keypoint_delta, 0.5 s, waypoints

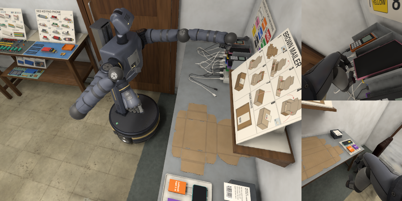R -95 763 574, 32 94 10, 30 0 -95, 13, tips 17 28 106, 17 67 108, 6 43 74, -10 40 66, -22 39 60. L 504 855 1144, 11 99 7, -8 8 -99, 0, tips 15 -37 105, 18 -57 107, 7 -45 63, -11 -43 56, -22 -41 51. Base. Camera 1804, -5 77 63, 100 6 0

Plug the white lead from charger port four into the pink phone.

R502501499499500504502501495t500499500i500501499m500500500r500500500l500500500 L503502497498501493499500508t500506501i499494500m500500501r500500500l500500500 B500500499
